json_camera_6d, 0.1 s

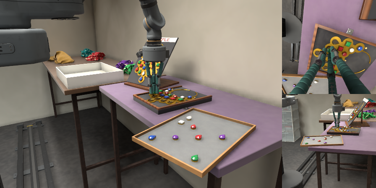R 60 -17 955, 2 96 29, 1 -29 96, 16. Camera 325, -3 -95 -30
{"arm": {"position": [0.060, -0.017, 0.955], "rotation": [-1.000, 0.013, 0.019, 0.014, -0.292, 0.956], "gripper": 0.016}}

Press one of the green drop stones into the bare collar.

{"arm": {"position": [0.060, -0.016, 0.955], "rotation": [-1.000, 0.015, 0.019, 0.014, -0.294, 0.956], "gripper": 0.010}}
